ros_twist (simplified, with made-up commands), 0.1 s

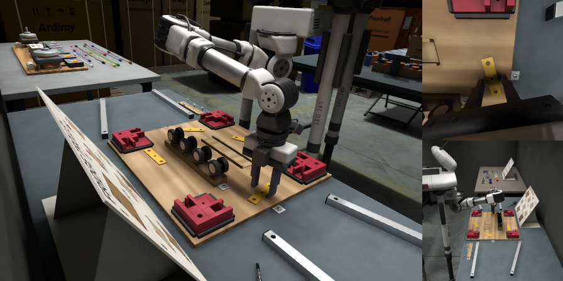R 607 204 24, 0 0 -100, 3 100 0, 38. Base. Camera 1132 445 420, -71 -55 -45, -63 78 5

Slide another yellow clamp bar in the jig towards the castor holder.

twist: {linear: {x: -0.009, y: 0.004, z: -0.031}, angular: {x: 0.00, y: 0.00, z: 0.00}}
gripper: {position: 0.038}
cmd_vel: {linear: {x: 0.000, y: 0.000}, angular: {z: 0.00}}
